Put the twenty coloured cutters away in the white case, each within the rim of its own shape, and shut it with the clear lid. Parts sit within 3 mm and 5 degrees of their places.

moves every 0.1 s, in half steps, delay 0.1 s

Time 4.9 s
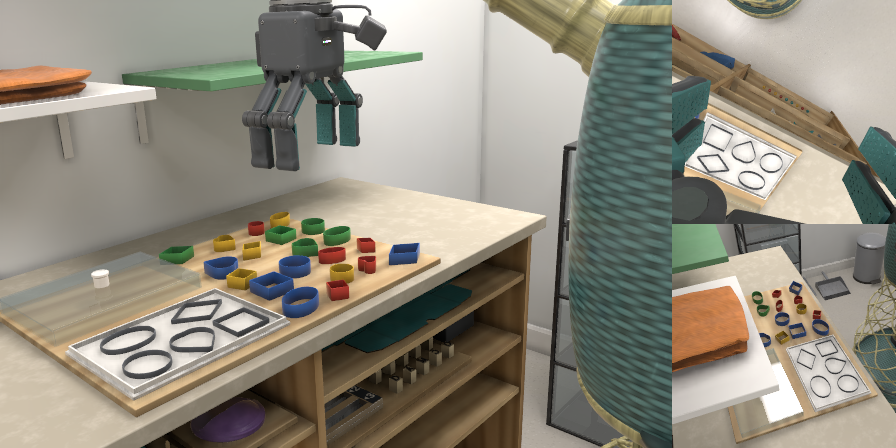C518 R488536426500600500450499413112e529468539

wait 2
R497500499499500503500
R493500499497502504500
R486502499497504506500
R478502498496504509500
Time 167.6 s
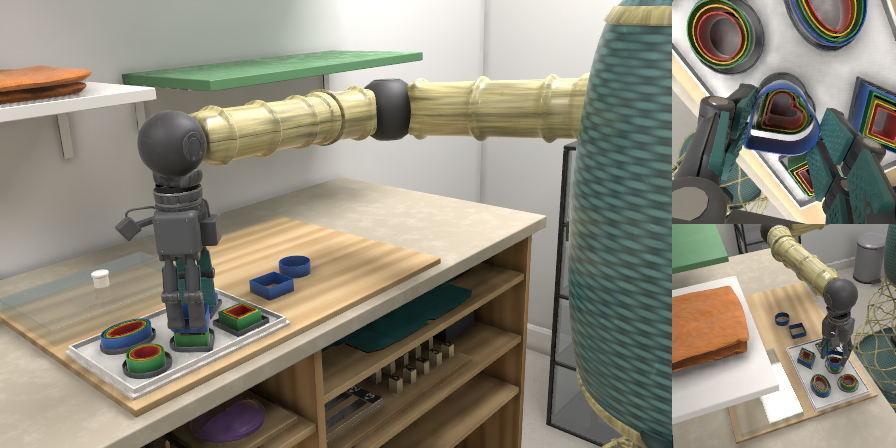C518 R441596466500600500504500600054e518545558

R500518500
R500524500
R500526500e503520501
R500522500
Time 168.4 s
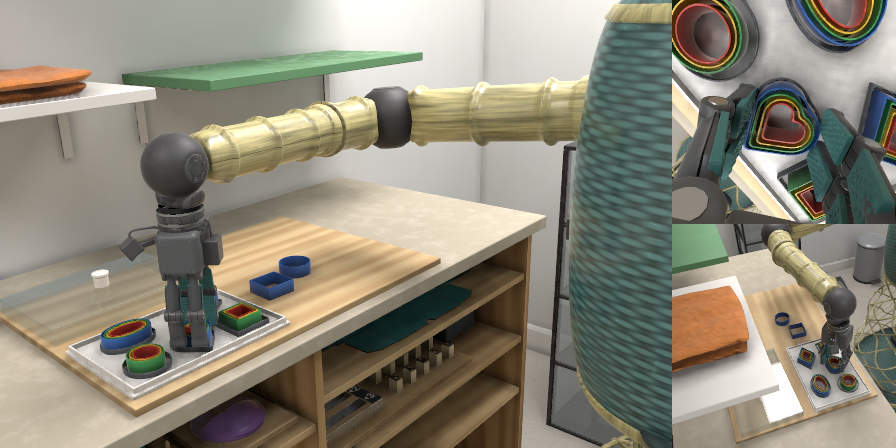C518 R441603466500600500504500600054e518549558

R500502500500500500511
hold
hold
hold
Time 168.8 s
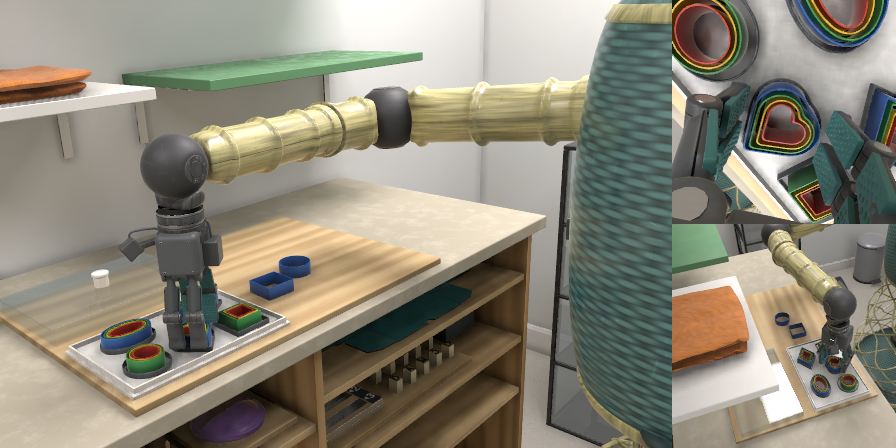C518 R441603466500600500504500600065e518549558

R500486500
R500464500e497482499
R505456509500504500500e506478511
R515468528500514500500e519488526
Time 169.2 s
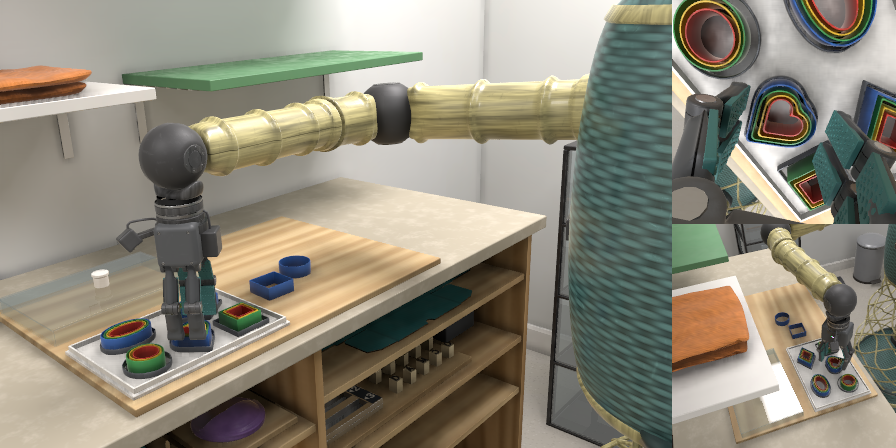C518 R441599466500600500504500600065e518547558

R526482552500524500500e532494542
R538494571500534500500e546500557
R541500580499540498500e558504566
R542500582499542498500e563504566
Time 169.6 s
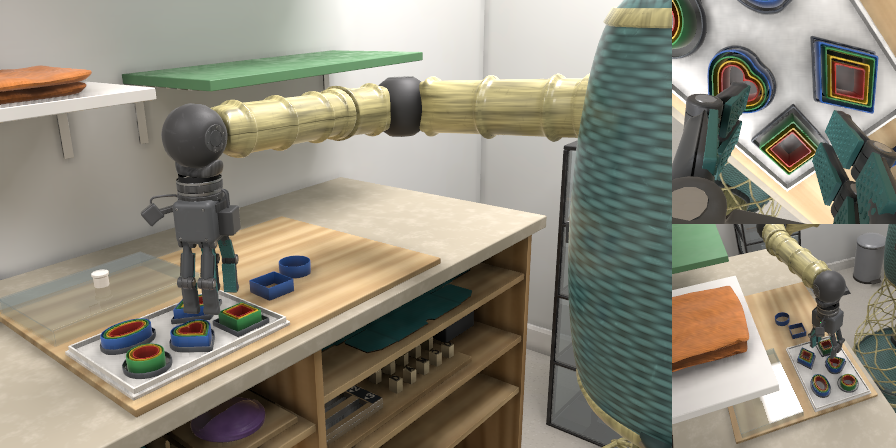C518 R448595478500600500524500597065e525545567

R543502584500542500500e563502562
R543498584502540499500e567502562
R543498584502540499500e566504555
R542500582500542500500e570500555
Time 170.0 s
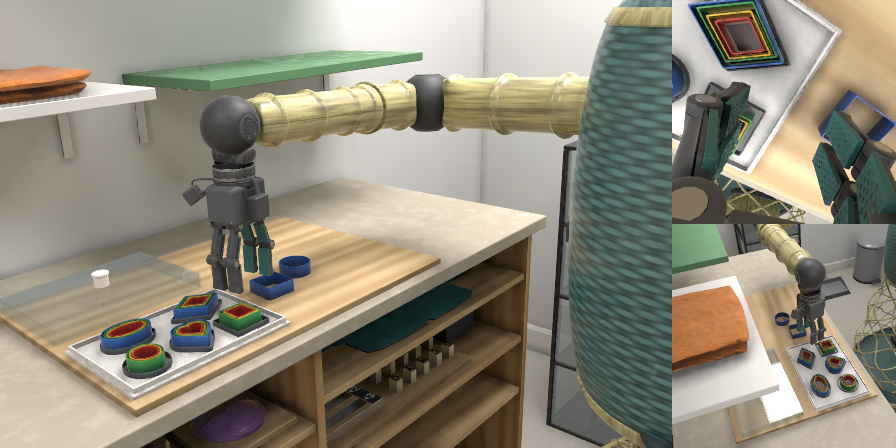C518 R457595497500600500553500585065e539546581

R537508573499536498500e564500547
R528518556501526497500e547510532
R515518533502516499500
R506510511
